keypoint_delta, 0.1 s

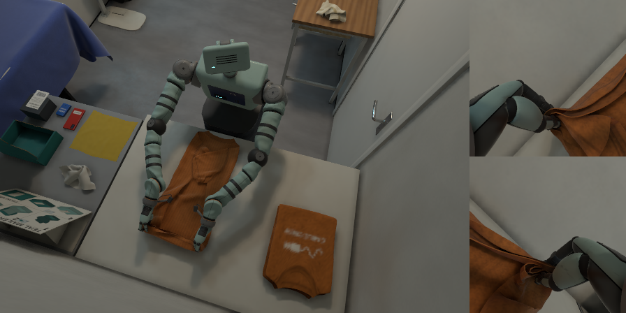R -385 1245 217, -16 85 -50, -27 -53 -81, 0, tips 13 30 105, 17 42 106, 2 42 105. L -151 1245 136, -17 85 -50, 28 53 80, 0, tips 13 -30 106, 18 -42 106, 6 -43 106. Base. Camera 1315, 1 91 42, 100 -1 0

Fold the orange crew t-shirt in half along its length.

R500509501500498498500498498t503527487i498482491m502493496 L500508500497498496500503503t503470486i498518491m498509495 B500500500
